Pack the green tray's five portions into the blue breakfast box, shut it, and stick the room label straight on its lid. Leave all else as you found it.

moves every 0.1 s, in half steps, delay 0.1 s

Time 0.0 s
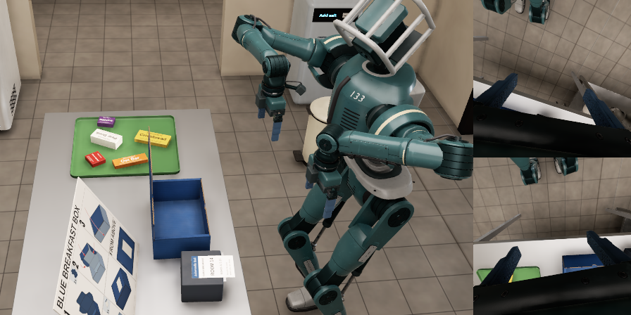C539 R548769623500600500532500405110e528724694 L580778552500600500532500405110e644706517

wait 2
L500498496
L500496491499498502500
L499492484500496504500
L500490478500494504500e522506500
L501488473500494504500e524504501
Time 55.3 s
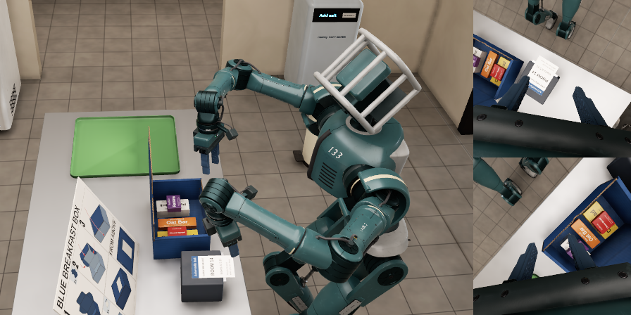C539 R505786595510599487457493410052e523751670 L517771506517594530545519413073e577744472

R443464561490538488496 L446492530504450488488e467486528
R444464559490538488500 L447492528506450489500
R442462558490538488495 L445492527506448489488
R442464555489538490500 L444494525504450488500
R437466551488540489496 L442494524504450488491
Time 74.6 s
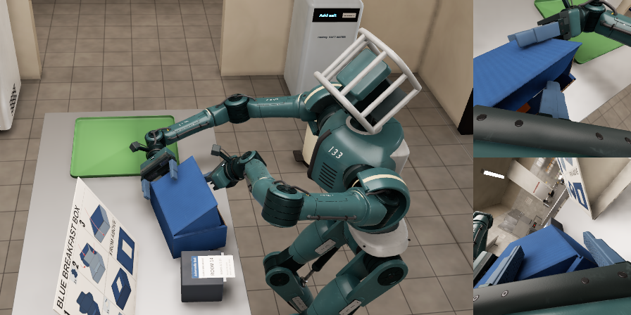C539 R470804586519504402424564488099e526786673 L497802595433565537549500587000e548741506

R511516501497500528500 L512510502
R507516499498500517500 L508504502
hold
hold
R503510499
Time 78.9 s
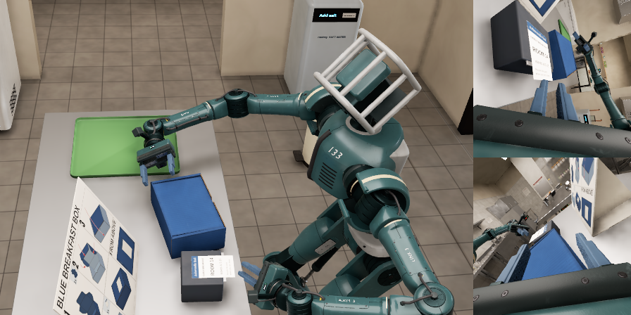C539 R469792587521509403410541485072e524778673 L530804512440527575522415548019e635769462

R517486489527474544490 L498516499545482470505
R520492488529472544500 L496516500546482468500
R522494489529472544490 L496514500544482469503
R523494487529472544500 L495512502542482472500e487492495
R524494485530470545490 L488512510532486478500
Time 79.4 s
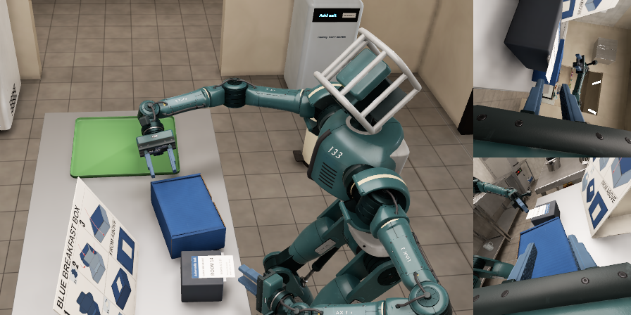C539 R474788584533543416406509468049e521764667 L529808511433514573490401510028e632767461

R522494484529472544500 L479512518515494490500
R519494485529472544490 L474510527
R518494487529472544500 L473508529
R518492487529472544490 L479506523498500499472
R516490486529472544500 Le489506499
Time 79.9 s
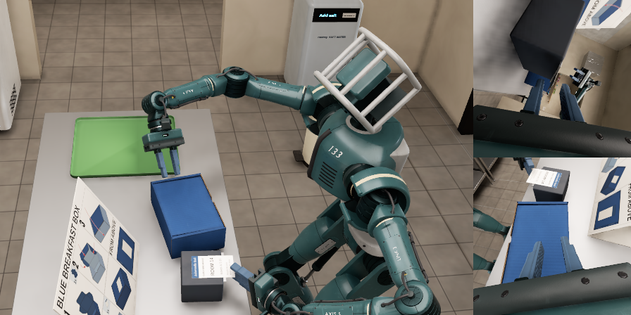C539 R479787581528573438418485445030e520754663 L523811517431511571483402498028e624766460

R515490488529474544490e509446482
R515488488529472544500e512444481
R514488487527472544495e514448482
R512490486526474541500
R508490489523478534495
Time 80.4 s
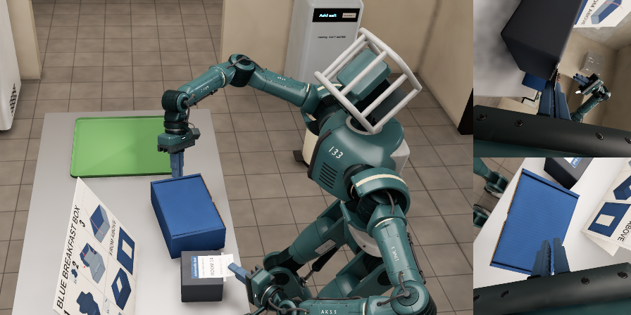C539 R484784577502594467448473419003e524738657 L522810518431510571484401499000e622766459

R506492492516486525500
R502498496509492514500
R501500498
hold
hold
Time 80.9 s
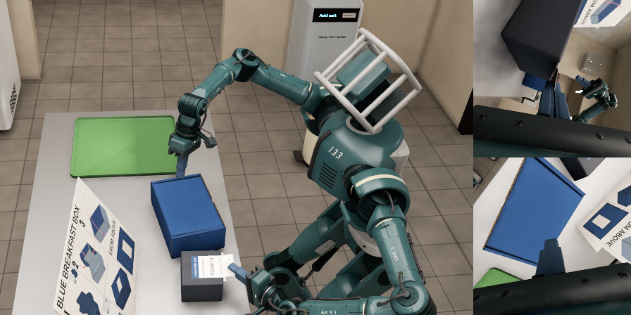C539 R485783575489597477461474412000e525734655 L522810518430510571484401499000e622766459

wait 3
R498502499
hold
R498500499
R498500499
hold
L503510499
L511502501
L521492502
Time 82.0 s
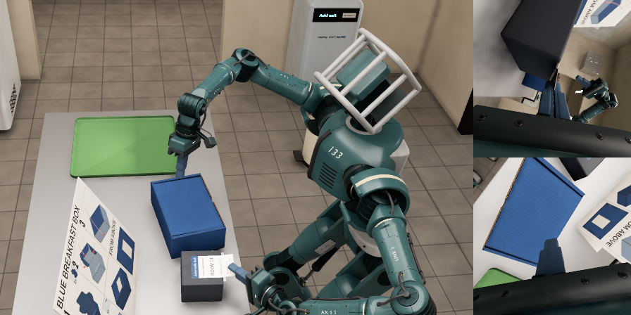C539 R485783575489597476460474412000e525734655 L522810518430510571484401499000e622766459

L530476502501500498500
L522460500
L512444504
L505436512
L493444535500496500500
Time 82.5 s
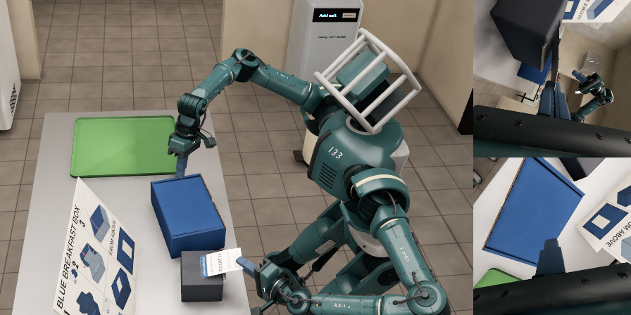C539 R484783575489597476460474412000e525734655 L527800519430511571482402499000e634767461

L478462554500492500500
L477480551500494500500
L482494538500496500500
L487500529500496500500
L487500529500496500500
